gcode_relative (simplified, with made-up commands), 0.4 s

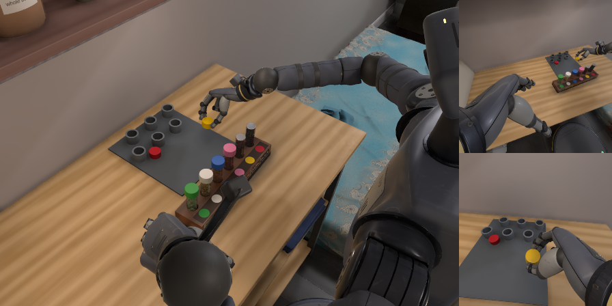R 634 -243 88, 18 51 -84, 94 -33 0, 30, tips 15 23 124, 24 68 125, 6 68 125, -10 40 60, -21 40 55. L 333 285 363, -12 -50 -86, -99 10 8, 96, tips 15 12 123, 21 -106 124, 4 -106 125, -13 -107 122, -28 -104 102. Base. Camera 144 569 907, 32 -63 -71, -87 -50 5

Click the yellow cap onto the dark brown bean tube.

T1 G91 G1 X-67.0 Y20.0 Z41.5 A-0.2 B-0.1 C14.4 S14.8
T1 M100 (ring) 0.1 0.9 -2.2
T1 M100 (little) -0.9 0.6 -2.7
